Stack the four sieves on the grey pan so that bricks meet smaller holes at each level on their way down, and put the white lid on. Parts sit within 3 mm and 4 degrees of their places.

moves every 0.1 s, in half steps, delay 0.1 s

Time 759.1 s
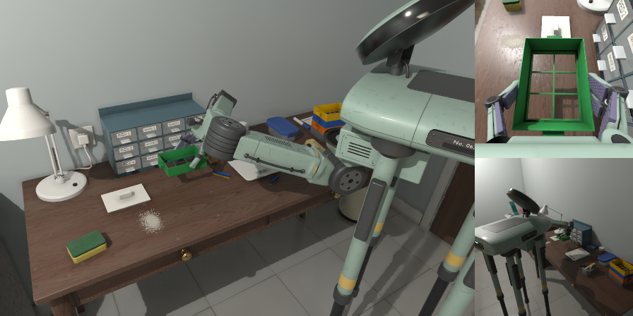C532 R459663513445577468449499586105e495604442

R559430542500522500500
R569430548499530499500
R575436554499534499500
R580448558500538500500
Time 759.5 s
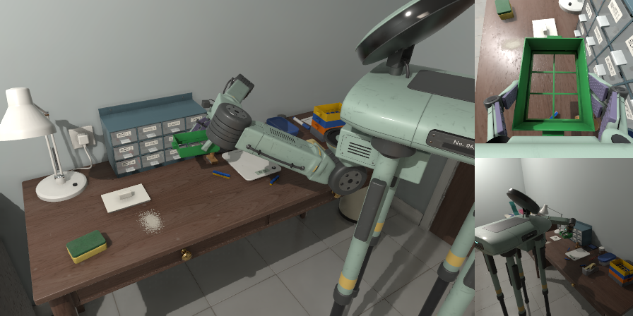C532 R472649522440577478466500594105e498597445

R580458558500540500500
R580470558500540500500
R580478560500540500500
R580488558501540499500
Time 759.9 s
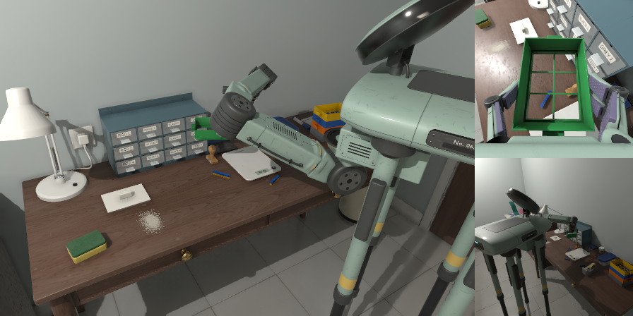C532 R489641534436577496493500600105e500592449

R575494554501540499500e496508529
R574496552500540500500e496508529
R571498552500540500500
R572496551500540500500e494514534
